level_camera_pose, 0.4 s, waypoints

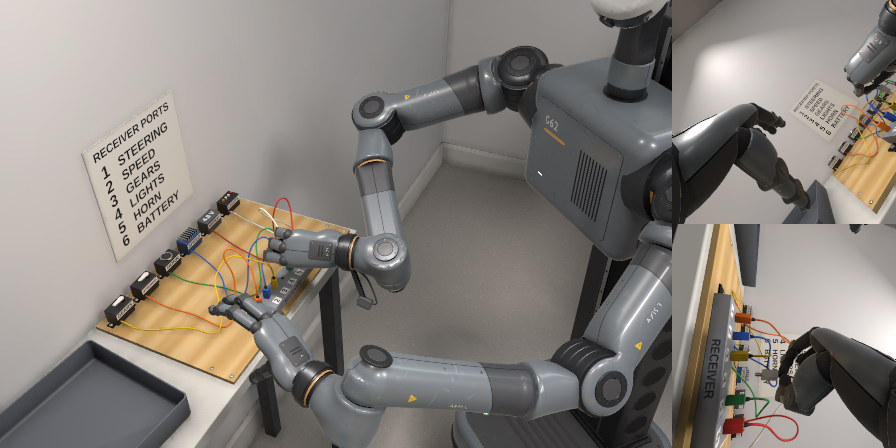R -147 832 984, -59 36 73, -79 -43 -43, 0, tips 17 38 108, 24 51 109, 6 45 66, -13 42 58. L -172 778 708, -75 50 43, 24 82 -52, 96, tips 17 13 122, 29 -106 123, 6 -107 125, -18 -107 121. Camera 929, -3 62 78, 100 5 0
R463708496441536573421457457000t500500500i500500500m500500500r500500500 L457695427425550543524582448096t500500500i500500500m500500500r500500500

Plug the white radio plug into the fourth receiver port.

R463709496440531574422456455000t500504498i500497498 L457694427425550544524582448096
